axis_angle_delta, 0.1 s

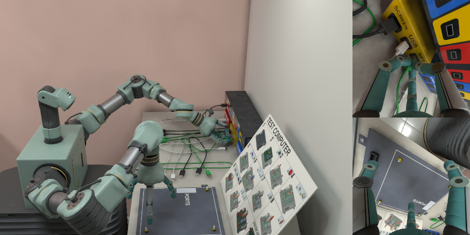R 388 -271 83, 0 0 -100, 0 100 0, 142, tips 0 -82 147, 71 41 147, -71 41 147. L 710 256 30, 82 -4 -57, 57 4 82, 5, tips 0 7 142, 13 -1 144, -11 -4 144. Base. Camera 446 -1233 805, 2 91 -41, 100 -2 0

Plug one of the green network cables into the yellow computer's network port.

right position: 0.0 0.0 0.0
left position: 0.3 0.1 0.0; gripper: 1.1; thumb: 0.0 -1.3 -0.9; index: -2.7 0.9 -1.8; middle: 2.6 1.2 -1.8
base: 0.0 0.0 0.0
